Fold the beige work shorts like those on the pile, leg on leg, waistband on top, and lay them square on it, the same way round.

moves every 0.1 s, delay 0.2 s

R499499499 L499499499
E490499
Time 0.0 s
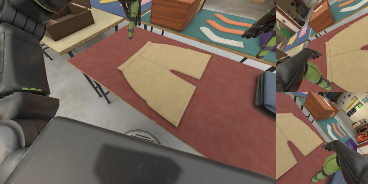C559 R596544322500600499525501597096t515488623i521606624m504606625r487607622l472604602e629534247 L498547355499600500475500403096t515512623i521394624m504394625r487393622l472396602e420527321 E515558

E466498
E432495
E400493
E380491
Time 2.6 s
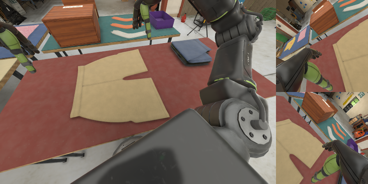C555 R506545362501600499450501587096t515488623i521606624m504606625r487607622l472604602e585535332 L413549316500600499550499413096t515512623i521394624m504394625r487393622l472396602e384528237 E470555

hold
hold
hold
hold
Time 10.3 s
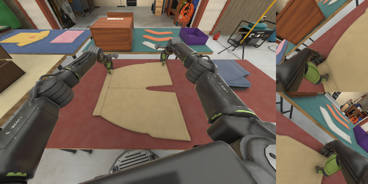C550 R555612425500600500500500600046t515516624i521577626m504578626r488578622l473580609e565559325 L448612396500600500500500400045t515483624i521423626m504422625r488422622l472420609e430561297 E486550

hold
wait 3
R500499497 L500500498
hold
hold
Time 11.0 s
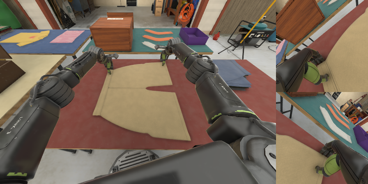C550 R555612425500600500500500600046t515517624i521577626m504578626r488578622l473580609e565559325 L448612396500600500500500400046t515483624i521423626m504422625r488422622l472420609e430561297 E486550

hold
hold
R499500497 Lt500501501
R499501497 L499501498
R500501498
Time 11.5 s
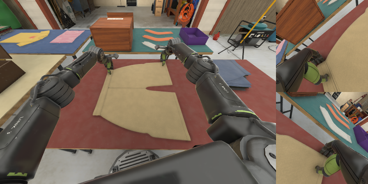C550 R555612424500600500500500600046t515517624i521577626m504578626r488578622l473580609e566559325 L449612396500600500499500400046t515483624i521423626m504422625r488422622l472420609e430561297 E486550

Rt500498501
L499502498
Lt501502500
hold
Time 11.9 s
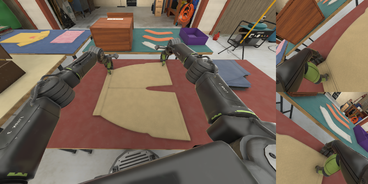C550 R555613425500600500500500600045t515517624i521577626m504577626r488578622l473580609e565560325 L449612397500600500499500400045t515483625i521423626m504422625r488422622l472420609e430561298 E486550

Rt500505500i500494500m500494500r500495500l500494500 Lt501495500i500506500m500505500r500505500l500506500
R499502497 L499502497
R499502495t500506500i500494500m500494500r500495500l500495500 L499502496i500506500m500505500r500505500l500506500
R500502495t500506500i500494500m500494500r500495500l500495500 L499502496t501494500i500506500m500505500r500505500l500505500e494499499
R500502496t500505500i500494500m500494500r500495500l500495500 L499502497t500495500i500506500m500505500r500505500l500505500
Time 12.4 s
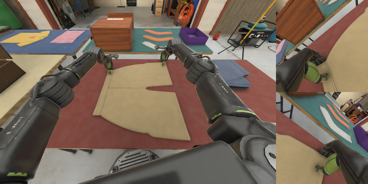C550 R554612424500600500500500600038t515520625i521572626m504572626r488574622l473575609e566560325 L449612396500600500499500400038t515480625i521428626m504427625r488426622l472426609e430561298 E486550

R500502497t500506500i500494500m500494500r500495500l500495500 L499502497t501495500i500507500m500505500r500505500l500505500
R500502496t500506500i500494500m500494500r500495500l500495500 L499502496t501493500i500507500m500505500r500505500l500505500
R500502496t500507499i500494499m500494499r500495500l500495500 L499502496i500507500m500505500r500505500l500505500
R501502496t501507499i500493499m500494499r500495500l500495500 L499502496t501493499i500508499m500505500r500505500l500505500
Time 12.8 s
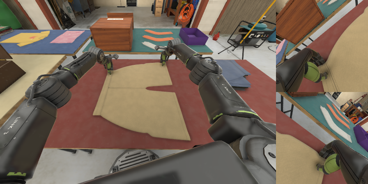C550 R554612423500600499500501600025t514525625i521565626m504565626r488568622l473569609e569560325 L449612395500600500499500400028t514476625i521435626m504432625r488432622l472432609e427560297 E486550

R500502496t500506500i500494500m500494500r500495500l500495500 L499502496t501493499i500508499m500505500r500505500l500505500
R500501496t500505500m500495500r500495500l500495500 L498502496t501493500i500507500m500505500r500505500l500505500
R500501496t500506500i500495500m500495500r500494500l500495500 L499502496i500506500m500505500r500505500l500505500
R500501496t500507500i500494500m500494500r500494500l500495500 L499502496t500494500i500507500m500506500r500505500l500505500
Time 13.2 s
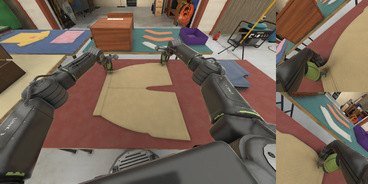C550 R554612422500600500500500600012t515531625i521557626m504558626r488561622l472563609e572561324 L449612394500600500499500400015t515471625i521443626m504439626r488438622l472438609e425561297 E486550

R500501496t500507500i500494500m500494500r500494500l500495500 L499502496t500492499i500508498m500506500r500505500l500505500
R501501496t500508499i500493498m500494499r500494500l500495500 L498502496t501492499m500506500r500505500l500505500
R501502496t500509499i500493498m500493499r500494500l500495500 L498502496t501497499i499504498m500506499r500505500l501505500
R500502495t501514496i499492497m500495497r500494500l500493500 L498503496m500507499r500506500l501505500
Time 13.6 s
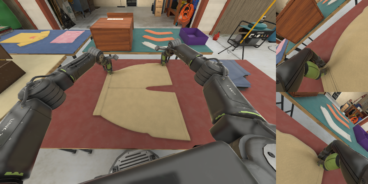C550 R554612421500600500500500600004t515534626i521554626m504554627r488555622l472557609e575561323 L449612393500600500500500400006t514467625i522447626m504444626r488444622l472444609e423561296 E486550

Rt502530487i498483493m501490495 Lt501494499m500505499r500506500l500504500
Rt505543475i497474487m502486491l501497500 Lt502478493i499511496m500505497
Rt506546472i497471485m502485491 Lt505462483i498520491m501509494
Rt506544473m502487492 Lt507452473i497527486m501513492
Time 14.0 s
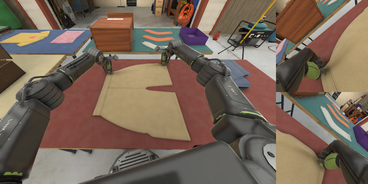C550 R554612420500600500500500600000t515538625i520553626m503552627r487548622l472549609e577561323 L449612392500600501499501400004t514468625i521449626m504449627r488452622l472450609e421561295 E486550

Rm503488494 L498502498
hold
Lm497512493
Rm501488493
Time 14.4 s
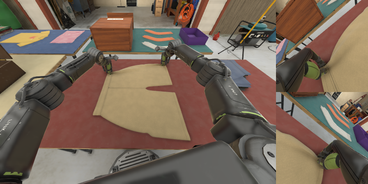C550 R554612420500600500500500600000t517540625i522553627m504549625r488547622l473549609e577561323 L449612392500600500499500400002t515466625i522449626m509448626r488453622l472451609e421561295 E486550

R500500499t505544473
R500495499 L498498499
R500488498 L498494498
R500481497501500500500 L498489498
R500476495 L499485497501500500500
R500471493502500500500 L500482495
